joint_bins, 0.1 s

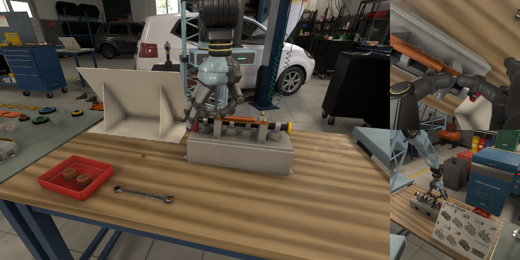R joints 10 38 -4 102 7 40 66, 713 -146 160, 0 3 -100, 10 -100 -3, 6, tips 0 -16 158, 30 97 176, 0 13 160, -30 102 174. Torso joints 578. Base. Camera 1221 -312 394, -87 16 -47, 18 98 0

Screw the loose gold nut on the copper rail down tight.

128 128 128 128 128 128 127 6 128 126 129 128 129 128 128 130 128 128 126 129 128 128 128 128
